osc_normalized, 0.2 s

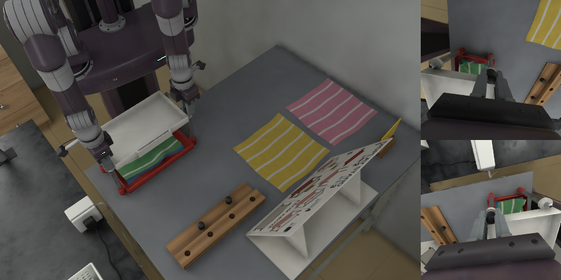R 297 -241 188, 0 0 -100, -99 -12 0, 21. L 256 80 187, 0 0 -100, 99 13 0, 20. Base. Camera 1040 -252 1122, -54 27 -80, 54 84 -8

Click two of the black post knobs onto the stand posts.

[-0.002, 0.000, -0.012, 0.000, 0.000, 0.000, 1.00, 0.004, 0.002, -0.010, 0.000, 0.000, 0.000, 1.00, 0.000, 0.000, 0.000]
